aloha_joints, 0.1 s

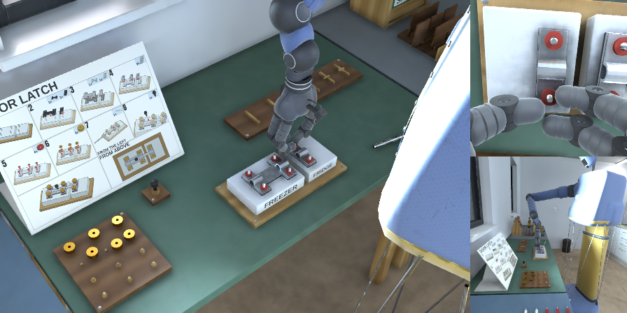R joints 78 49 -117 125 -63 -27 91, 487 -250 64, 0 0 -100, 34 94 0, 3, tips 0 -15 159, 15 15 161, -15 5 158. Torso joints 877. Base. Camera 48 766 1111, 36 -61 -71, -86 -52 1
[1.356, 0.856, -2.040, 2.180, -1.104, -0.470, 1.592, 0.02, 0.000, -0.015, 0.159, 0.015, 0.015, 0.161, -0.015, 0.005, 0.158, 0.877, 0.000, 0.000, 0.000]

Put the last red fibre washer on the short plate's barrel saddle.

[1.349, 0.856, -2.040, 2.177, -1.099, -0.475, 1.588, 0.00, 0.000, -0.010, 0.156, 0.015, 0.008, 0.156, -0.015, 0.005, 0.158, 0.877, 0.000, 0.000, 0.000]
